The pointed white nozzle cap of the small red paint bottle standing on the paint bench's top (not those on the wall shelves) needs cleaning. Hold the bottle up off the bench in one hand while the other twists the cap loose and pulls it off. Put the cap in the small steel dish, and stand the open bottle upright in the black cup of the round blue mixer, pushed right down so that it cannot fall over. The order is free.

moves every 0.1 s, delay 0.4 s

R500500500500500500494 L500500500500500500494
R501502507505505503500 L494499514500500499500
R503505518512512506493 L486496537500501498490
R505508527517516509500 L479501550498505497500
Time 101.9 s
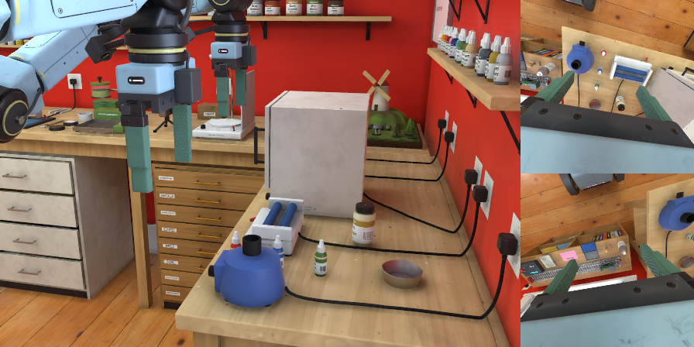C517 R472543393500600501523499597110e430501332 L487543496501600500523500597110e419498525

R506508530518517510500 L477510549497509498500e475545527
R506507526517516509494 L480517538497512500491e482545520
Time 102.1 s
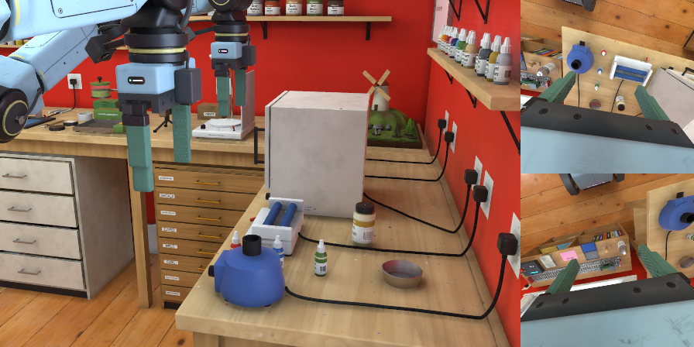C517 R472543393500600501524499597104e430501332 L487543496501600500523500597104e419498525

R505505520514513507500 L486517523498513500500e491537512
R504504516512511506500 L491516512498512500500e496529507
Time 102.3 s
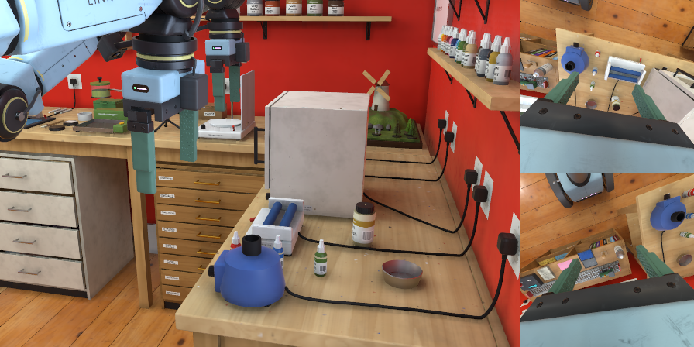C517 R473544396496599509532492595098e431504332 L485542503503600500524500597095e415503530

R504504516511511506493 L492516509498512501490e491516505
R506504520514513507500 L493521507498516501500e487499503
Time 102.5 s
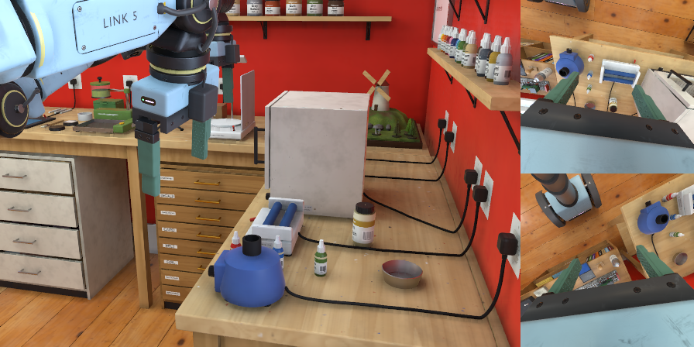C517 R474546404490596526547481586092e433508333 L479545516505600496532502595088e410513536

R507505525517516508494 L494526504497522500491
R508506528519518509500 L498529497496526499500
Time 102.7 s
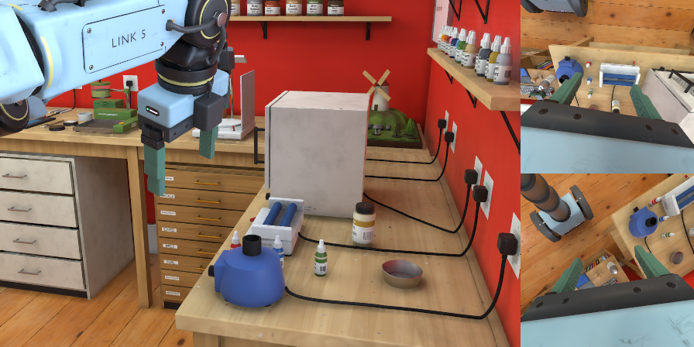C517 R475547408488592537556475579092e434511333 L477549520505600494541504591086e408521539

R509506529520519510494e503524491 L502528491497528499491
R509505529521519511500e502522491 L506526485498530499500
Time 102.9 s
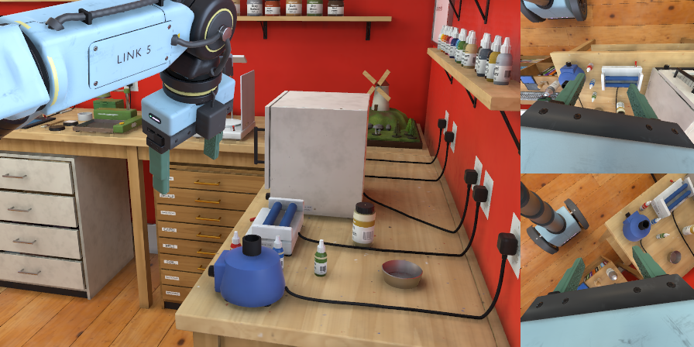C517 R476548412488588545563472572085e435514332 L475552522503600492549506587076e406525540

R510504528520518510493e502524494 L509523480498531498490
R510505527520518510500e502525496 L511518476499532498500
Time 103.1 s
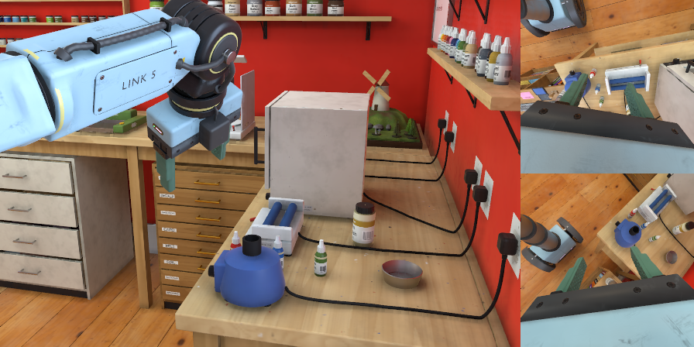C517 R478549417489580558574467559079e436518331 L474558522502599489564507577067e403523540

R510504528520519510494e500525495 L513514473500534497491
R511504527520519510500e501524498 L515510471501535497500
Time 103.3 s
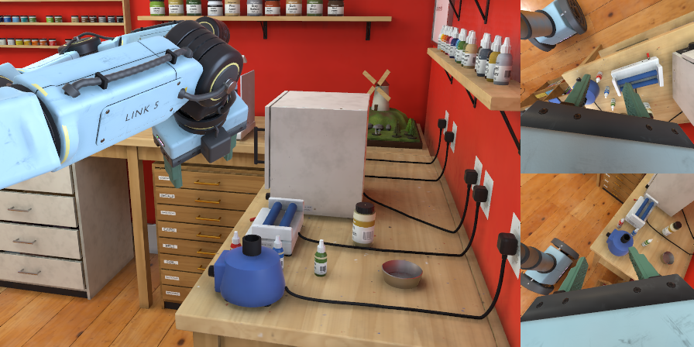C517 R480550422491573568581466547073e436523329 L475563520501599487575508565058e403524541

R511503526520518510494 L516506470503535496500
R510505526520519510500 L517502469504535496500e534529483
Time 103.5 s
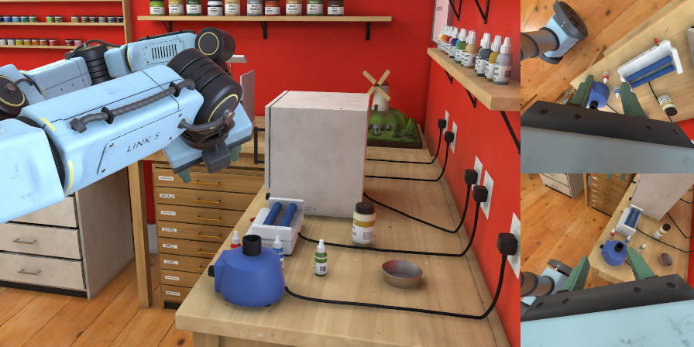C517 R482551428496561579589467530066e437528328 L476568516499599485588508546048e406528540

R510504525520519510494 L517497470506535496500e533511482
R510504524519518510500 L514495473506531496500e527500485
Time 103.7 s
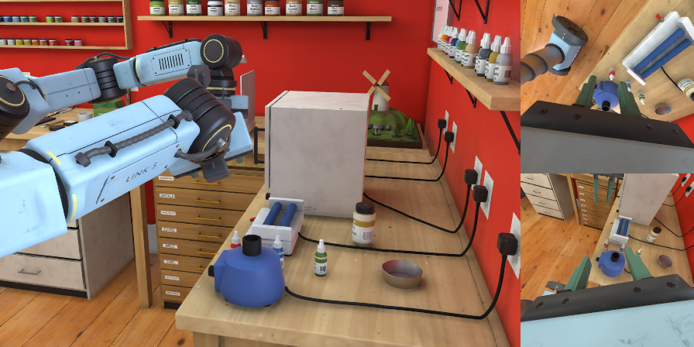C517 R485552435506546589596472508060e437534327 L480571509497599487599505516039e411535539

R510504521517516509500 L511495479505525497500e519497489
R507503514512511505500 L507496488503515498500e510497494
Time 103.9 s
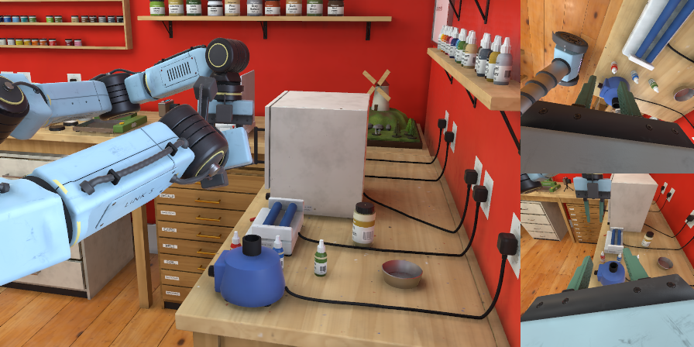C517 R488553441515533593597479491054e437539328 L483573502497599490599502489039e419543536

R503501505505505502500
hold
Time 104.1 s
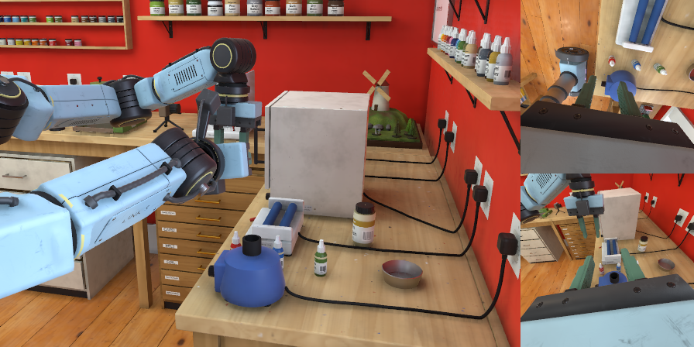C517 R489553445524524594597487479048e438541329 L486572497497600494595501470039e426546532

L499501500500500500500
hold
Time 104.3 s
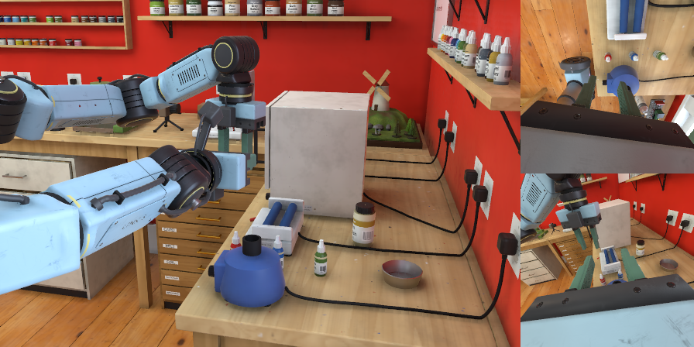C517 R492554450534513593594497466048e438541333 L488571492499600499588500452039e431546529

R500503501e500503500 L500503500e500503500
R500509500e500510500 L500509500e500510500
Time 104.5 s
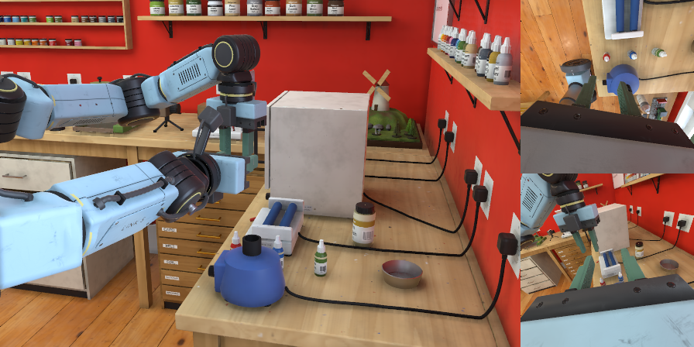C517 R493555451538510592592500462048e438540334 L489570491500600500585500448039e432545529

R500517500e500517500 L500516500e501517500
R501523500e500522500 L501522500e500521500
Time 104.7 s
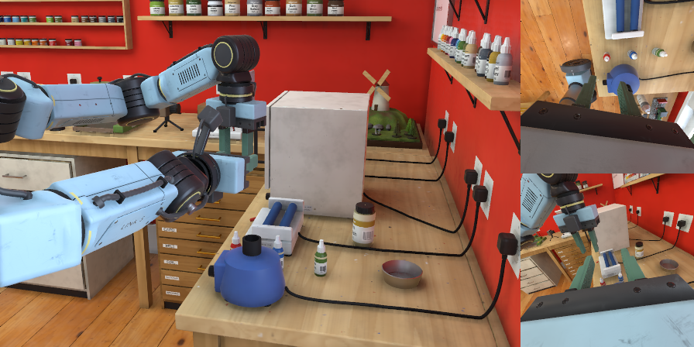C517 R493555451538510592592500462048e438540334 L489570491500600500585500448039e431545529

R500527500e500527500 L501527500e499522501
R500526500e500527500 L500526500e499523501
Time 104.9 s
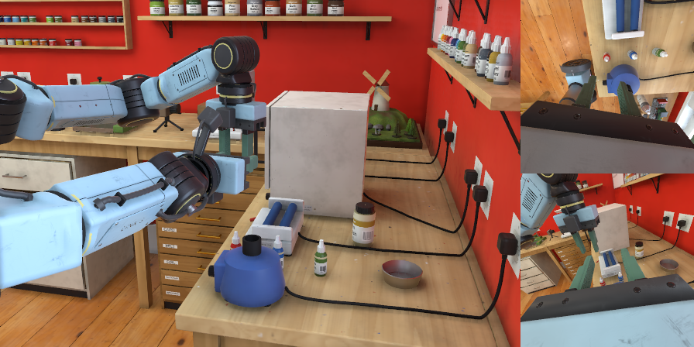C517 R492556451538510592592500462048e438540334 L489571491500600500585500448039e431546529

R500524500e500524500 L499524500e500523500
R500522500e500522500 L500523500e500523500
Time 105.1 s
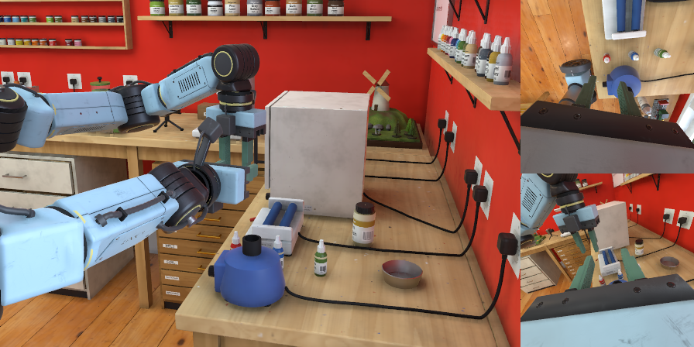C517 R493560451538510592592500462048e438544334 L489576491500600500585500448039e431549529

R500522500e500522500 L500522500e500522500
R500522500e500522500 L500522500e500522500
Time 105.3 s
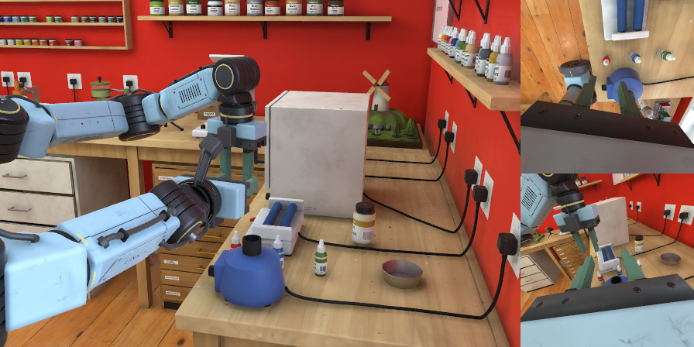C517 R493566451538510592592500462048e438550334 L489582491500600500585500448039e431554529

R500523500e500522500 L500522500e500522500
R500521500e500521500 L500521500e501522499
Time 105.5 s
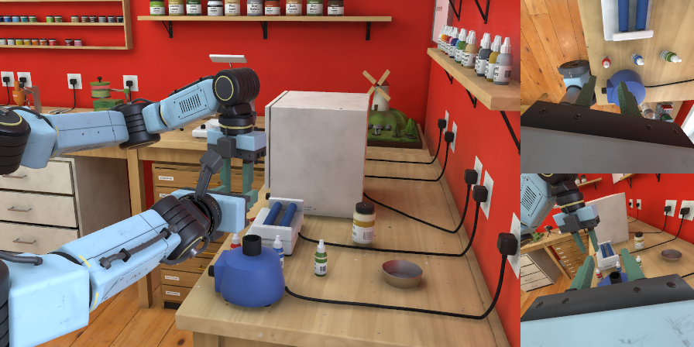C517 R493571451538510592592500462048e438555334 L489587491500600500585500448039e431559529

R500516500e500516500 L500516500e501519499
R500509500e500509500 L500509500e502514499
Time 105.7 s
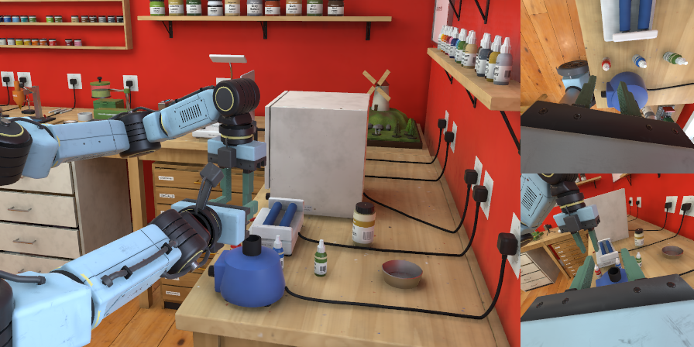C517 R493576451538510592592500462048e438560334 L489592491500600500585500448039e431564529

hold
hold
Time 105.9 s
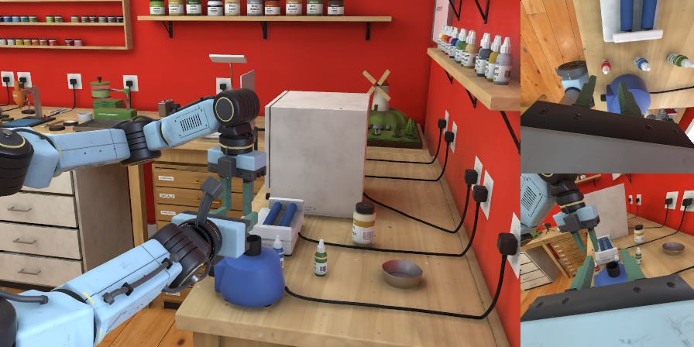C517 R493581451538510592592500462048e438565334 L489596491500600500585500448039e431569529

hold
hold
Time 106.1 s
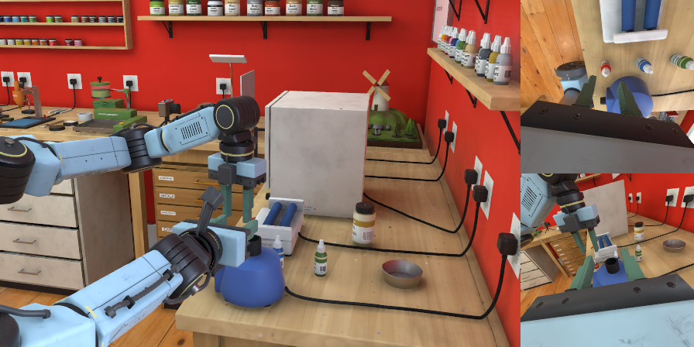C517 R493584451538510592592500462048e438569334 L489599491500600500585500448039e431573529

hold
L498511500500500500497
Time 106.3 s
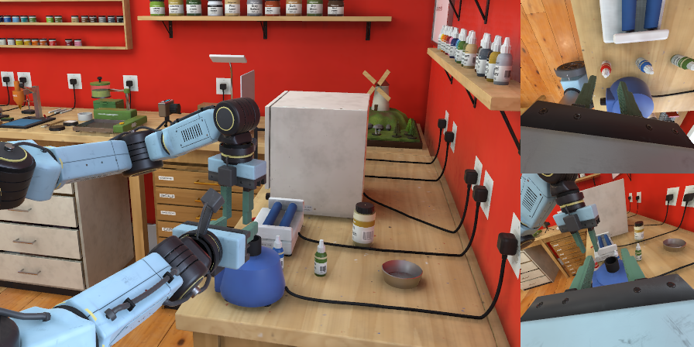C517 R493584451538510592592500462048e438570334 L489600491500600500585500448039e432575529

L497521501500500500496e490497507
L497525501e491497506
L499522501e493501504
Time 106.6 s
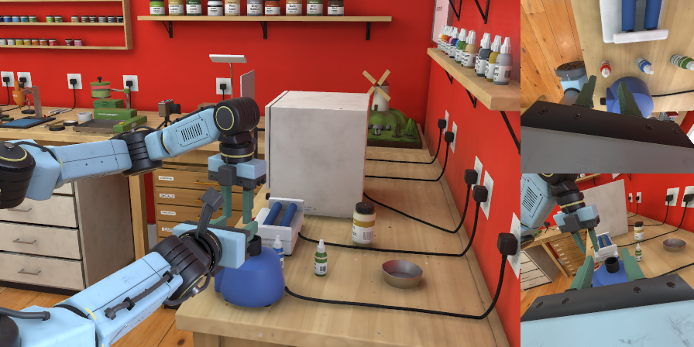C517 R493584451538510592592500462048e438569334 L489600491500600500585500448039e432575529

L500518500e496502502
L500513500500500500465
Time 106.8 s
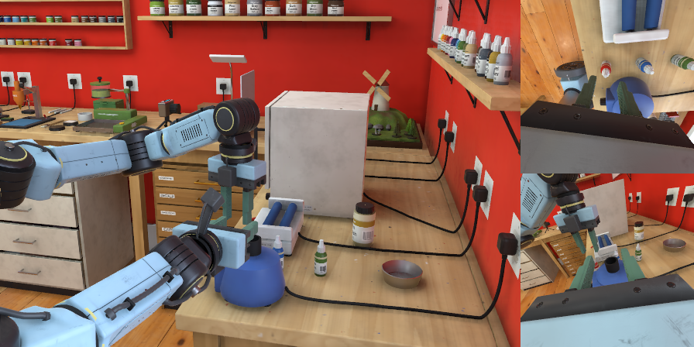C517 R493584451538510592592500462048e438569334 L489601491500600500585500448036e431575529

L499507500
L500502500
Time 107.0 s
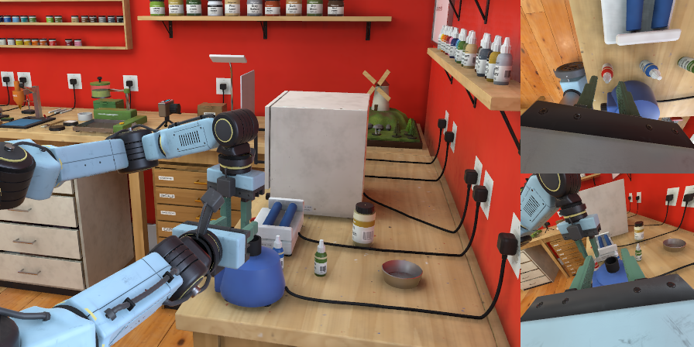C517 R493584451538510592592500462048e438570334 L488607492500600500585500448035e429574531

hold
L501499500500501500500
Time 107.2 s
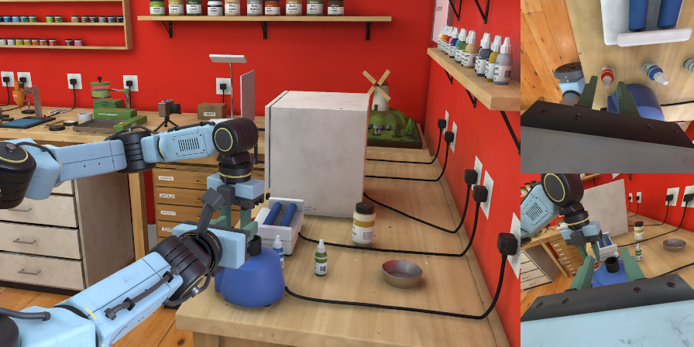C517 R493584451538510592592500462048e438570334 L488611492500600500585500448035e428575531

L502490498500505500500
L504478496500511500500
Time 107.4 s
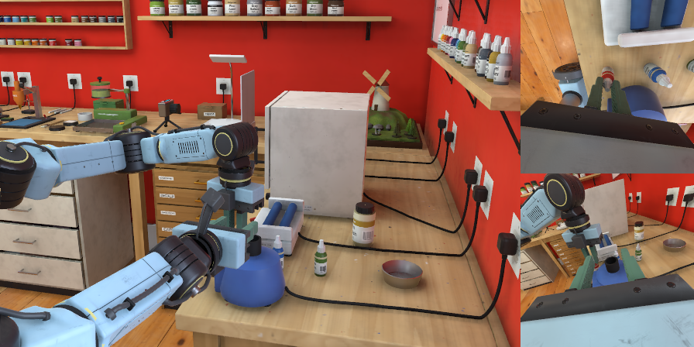C517 R493584451538510592592500462048e438570334 L488612492500600500585500448016e427575531

L505466494500521500500
L506459492500530500500e517489490
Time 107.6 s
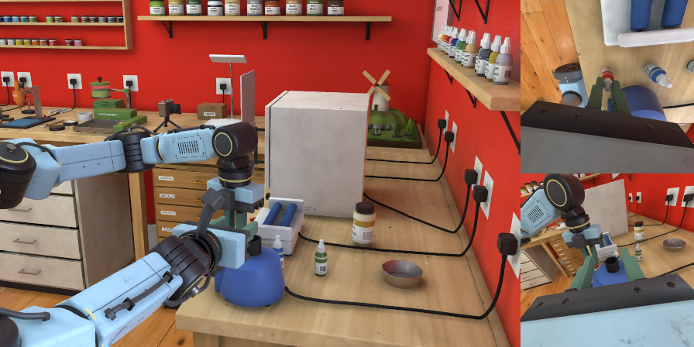C517 R493584451538510592592500462048e438570334 L488612492500600500585500448016e427575531

L508456490500534500500e519479489
Re500500499 L508457488500533500500e516471489
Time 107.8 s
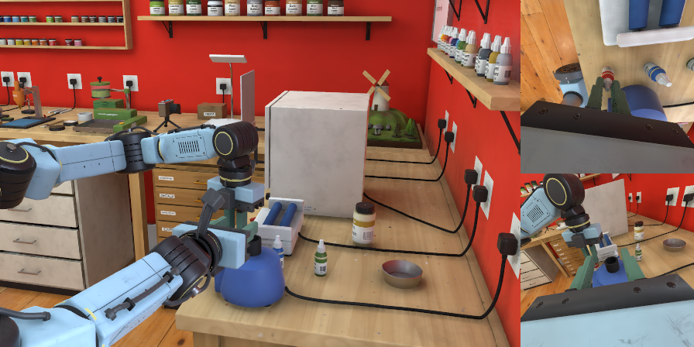C517 R493584451538510592592500462048e438570334 L488611491500600500584500445016e428575531

Re500500500 L509462480500534500500e517468486
L510467470499536500500e519469482
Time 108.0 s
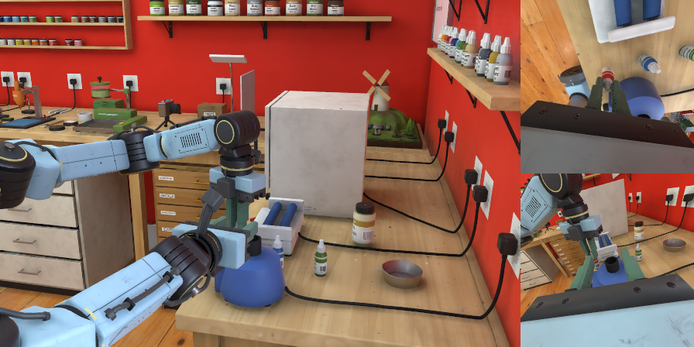C517 R493584451538510592592500462048e438570334 L489604490500600500575500434016e431574529

L511479462499535500500e519474480
L510491460500532500500e518478479
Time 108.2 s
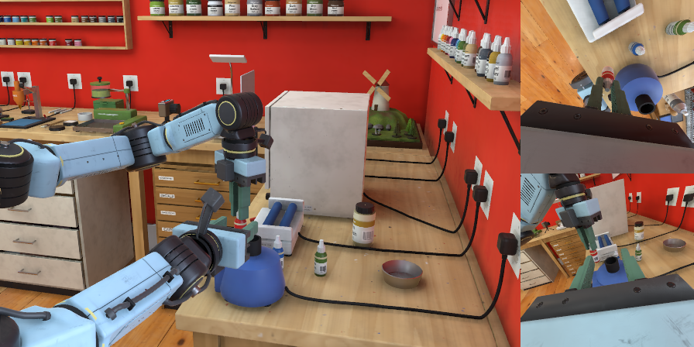C517 R493584451538510592592500462048e438570334 L491594488500600500556500417016e435570527

L508499465500527500500e514482482
L506501472499521500500e510487486
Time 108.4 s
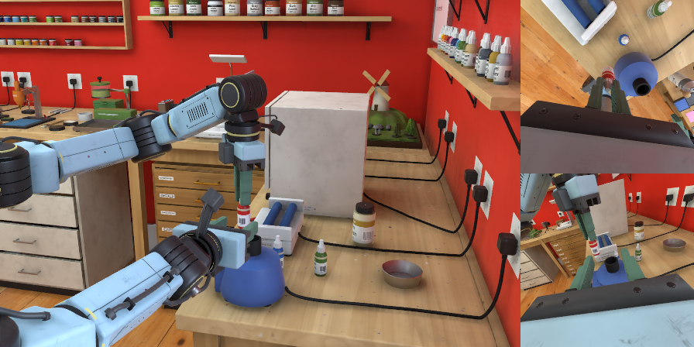C517 R493584451538510592592500462048e438570334 L493586484500600500534500406016e439563524

L503501483499513500500e505492492
hold
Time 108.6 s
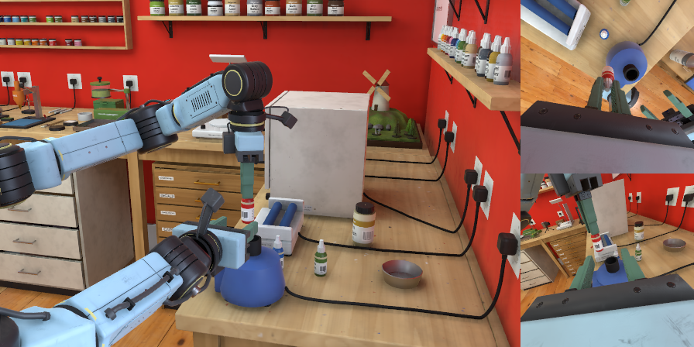C517 R493584451538510592592500462048e438570334 L495581476500600500508500400016e443557519

hold
hold
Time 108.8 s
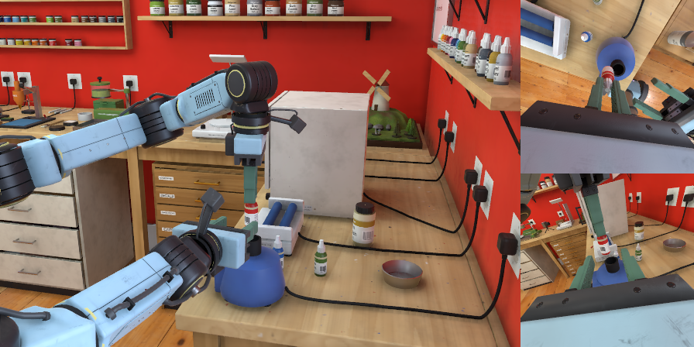C517 R493584451538510592592500462048e438570334 L496581468499600501487501401016e446553515

R504500509500500500497
R509501518500500500495 L500500500
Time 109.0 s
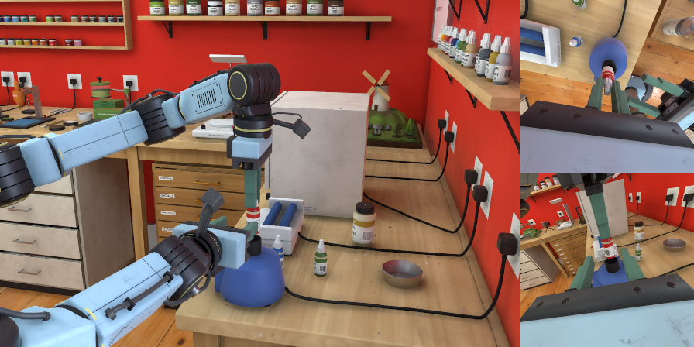C517 R493584451538510592592500462048e438570334 L497581464499600500476500403016e447551513

R511502525
R511502525
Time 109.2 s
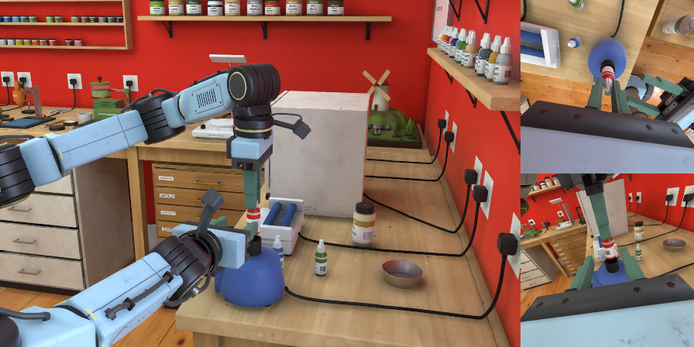C517 R493584451538510592592500462048e438570334 L497581464500600500475500403016e447551513

R509501522
R508502519500500499497
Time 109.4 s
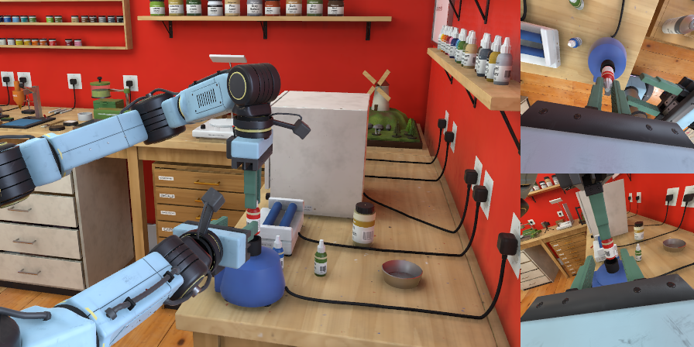C517 R493584452538510592592500462045e439570336 L497581464500600500475500403016e447551513

R507502515
R505501512500500500460
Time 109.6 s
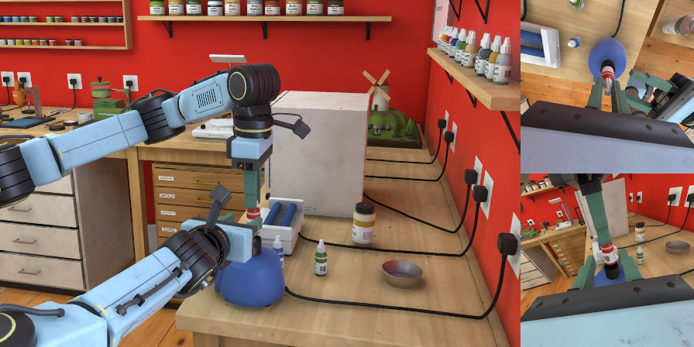C517 R496585457538510592593500462043e439573342 L497581464500600500475500403016e447551513

R503500506
hold
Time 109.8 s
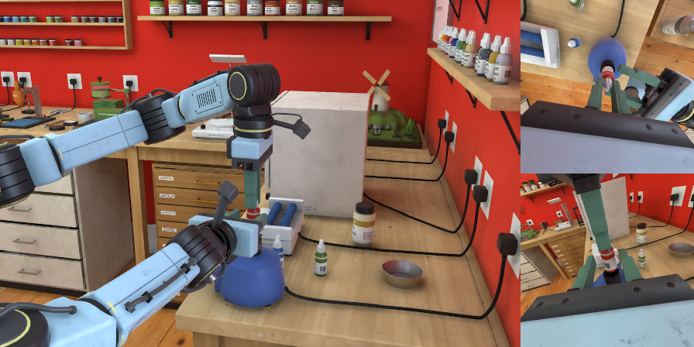C517 R498585462538510592593500462043e439576348 L497581464500600500475500403016e447551513

L500500499500501500500
L500500499500498500500
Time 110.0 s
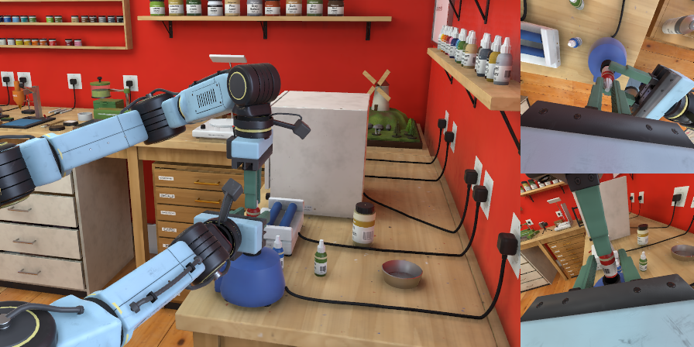C517 R499585465537510592593500462040e438579352 L497581464500600500475500403016e447551513

L500500499500487500500
R500500501 L500500499500473500500
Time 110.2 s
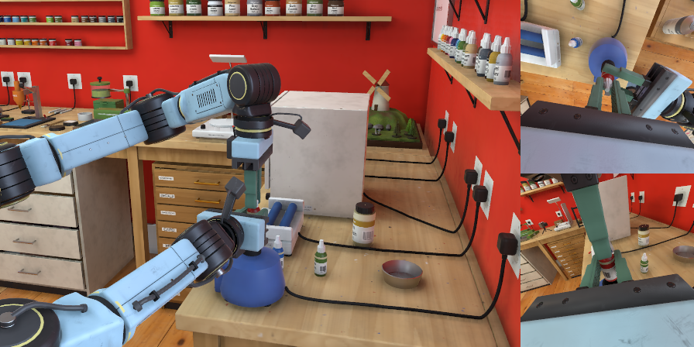C517 R500585467537510592593500463024e438580355 L497581464500600500476500403016e447551513

L500500499500459500500
L500500499500450499500
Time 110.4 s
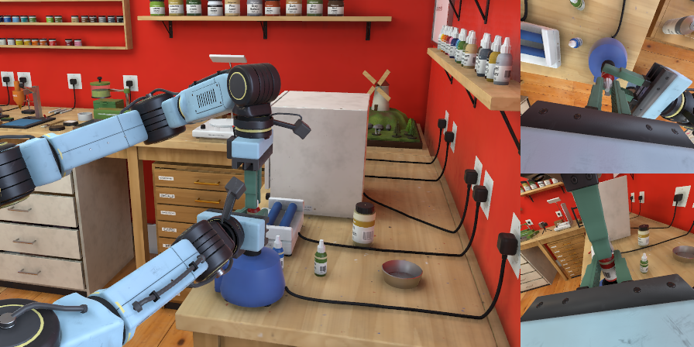C517 R500585467537510592593500463023e438580355 L497581464500600500475500403016e447551513

L500500499500445499500e498495501
L500499499501444500500
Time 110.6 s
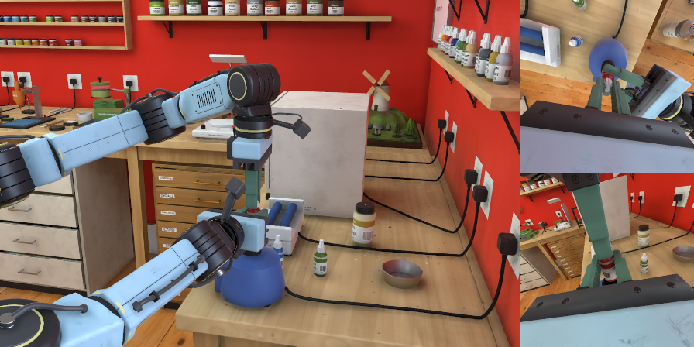C517 R500586467537510592593500463023e438580355 L497581464500600500483500401015e447551513

L500499499501445500500
L500500499500445499500
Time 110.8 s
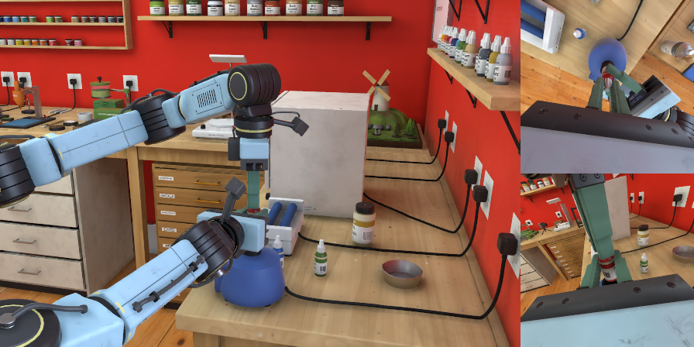C517 R500586467537510592593500462023e438580355 L497581464500600500512500401014e447551513

L500500500500445499500
L500500500501445500500e498494500
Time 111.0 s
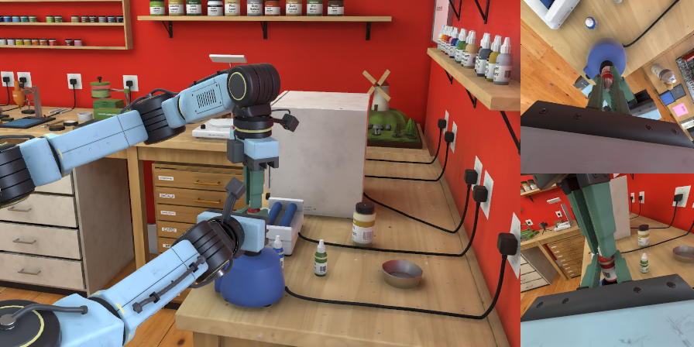C517 R500586467537510592593500463023e438580355 L497581464500600500550500414014e447551513

L500500500501444500500
L500499499501444500500
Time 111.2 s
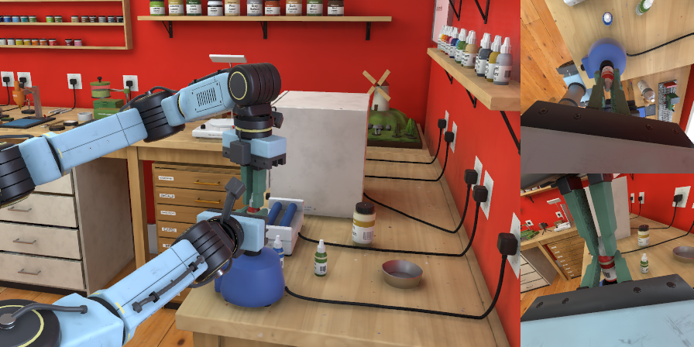C517 R500585467537509592593500462023e438580355 L497581464500600500580500441014e447550513

L500499500500445500500
L500500500500445500500
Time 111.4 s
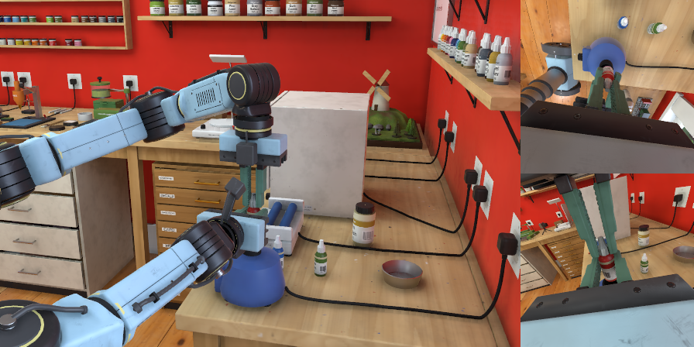C517 R500586468537509592593500463023e438580355 L498581464501600500597499477014e447550513

L499500500500445500500e499496500
L499499500501445500500
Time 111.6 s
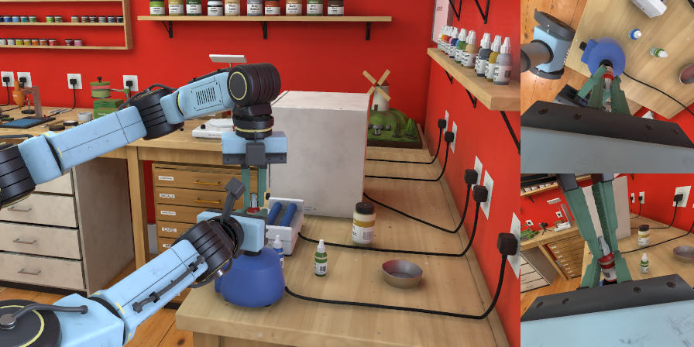C517 R500586468537509592593500463023e438580355 L498581464500600500598500519014e446549513

L499499500501445500500
L499500499500444500500e499496500
